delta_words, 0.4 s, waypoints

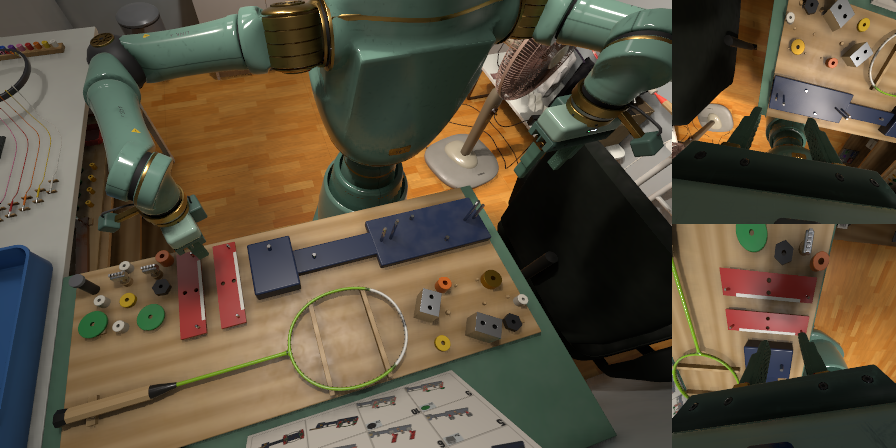R -250 569 274, 1 100 1, -56 0 83, 39. L 370 434 368, 0 100 0, -96 0 -28, 60. Base. Camera 733, 3 87 49, 100 -3 0

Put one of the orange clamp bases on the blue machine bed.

R left 129 down 85 away 28 ccw 10 L right 0 B500500500
